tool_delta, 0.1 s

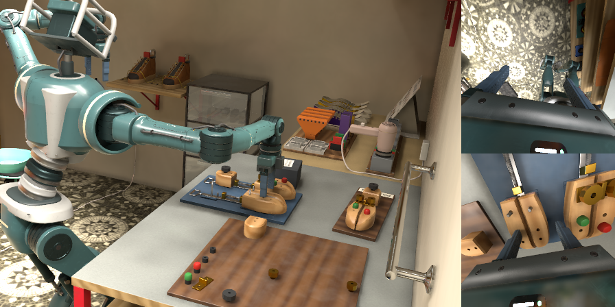R 165 654 1585, 3 100 -2, 36 1 93, 69. L -473 412 2006, 0 100 0, 70 0 -72, 110. Base. Camera 728, 2 32 95, 100 -7 0

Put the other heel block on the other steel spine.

R497482483500501519500 L500500500
